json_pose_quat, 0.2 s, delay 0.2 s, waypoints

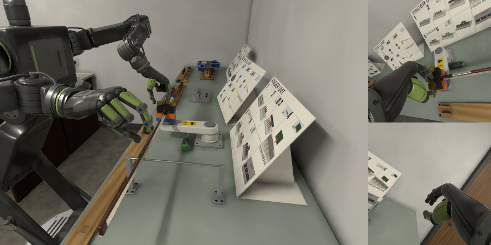R 540 -363 269, 72 -8 -69, 68 -9 72, 20, tips 15 29 124, 23 64 125, 7 65 125, -10 40 66, -22 39 59. L 462 99 170, 0 -1 -100, -93 -37 1, 27, tips 15 -26 124, 24 -68 125, 7 -68 125, -10 -40 66, -21 -39 60. Base. Camera 673 -737 470, -12 90 -42, 99 14 1
{"right": {"position": [0.540, -0.363, 0.269], "rotation": [0.293, 0.688, 0.609, 0.263], "gripper": 0.020, "thumb": [0.015, 0.029, 0.124], "index": [0.023, 0.064, 0.125], "middle": [0.007, 0.065, 0.125], "ring": [-0.010, 0.040, 0.066], "little": [-0.022, 0.039, 0.059]}, "left": {"position": [0.462, 0.099, 0.170], "rotation": [0.006, 0.826, -0.563, 0.001], "gripper": 0.027, "thumb": [0.015, -0.026, 0.124], "index": [0.024, -0.068, 0.125], "middle": [0.007, -0.068, 0.125], "ring": [-0.010, -0.040, 0.066], "little": [-0.021, -0.039, 0.060]}, "base": [0.000, 0.000, 0.000]}

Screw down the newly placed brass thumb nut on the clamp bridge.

{"right": {"position": [0.540, -0.364, 0.270], "rotation": [0.288, 0.689, 0.611, 0.260], "index": [0.023, 0.063, 0.125], "ring": [-0.010, 0.040, 0.065]}, "left": {"position": [0.463, 0.099, 0.168], "rotation": [0.004, 0.974, -0.225, -0.002], "gripper": 0.020, "thumb": [0.016, -0.029, 0.124], "index": [0.023, -0.065, 0.125], "middle": [0.007, -0.064, 0.126], "little": [-0.022, -0.039, 0.060]}}
